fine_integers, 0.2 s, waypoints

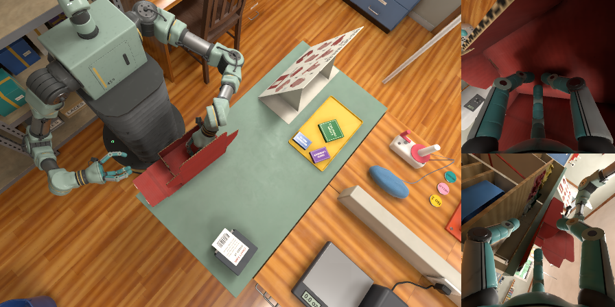R 341 -228 852, 42 89 -17, 7 15 99, 69, tips 0 -43 147, 37 21 147, -37 22 147. L 518 -1 882, 0 -48 -88, 2 88 -48, 14, tips 0 14 146, 14 -7 147, -14 -8 146. Base. Camera 762 -199 1919, -13 28 -95, 73 68 10
34120,-22846,85202,4876,21501,18182,6919,0,-4299,14665,3654,2142,14697,-3658,2153,14651,51781,-105,88227,263,30425,-7703,1442,0,1427,14578,1360,-742,14681,-1365,-808,14632,0,0,0

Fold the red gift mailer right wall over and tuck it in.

34930,-22927,82794,4886,21539,18107,6967,0,-4346,14683,3693,2177,14702,-3678,2194,14674,51754,-32,87392,226,30510,-7652,2770,0,3340,15226,1397,-751,14695,-1368,-828,14706,5,-7,-3
